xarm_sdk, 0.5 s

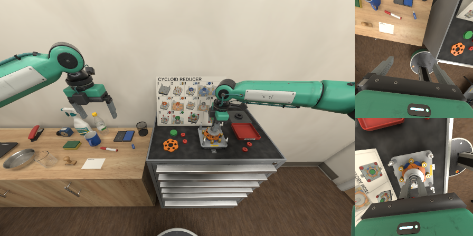R 570 -196 104, 0 1 -100, -100 1 0, 19. L 510 305 237, 0 0 -100, 0 -100 0, 110. Base. Camera 141 0 531, 76 -1 -65, -1 -100 0
right.set_servo_cartesian([570.1, -195.5, 104.1, -179.9, 0.7, -90.7])
right.set_gripper_position(144)
left.set_servo_cartesian([510.5, 305.5, 236.6, 180.0, 0.2, 0.0])
left.set_gripper_position(850)
base.move(0.0, 0.0, 0.0)

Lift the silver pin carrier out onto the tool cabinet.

right.set_servo_cartesian([551.2, -253.8, 153.6, -179.8, 0.7, -90.7])
right.set_gripper_position(71)
left.set_servo_cartesian([510.0, 305.7, 236.8, 180.0, 0.1, 0.0])
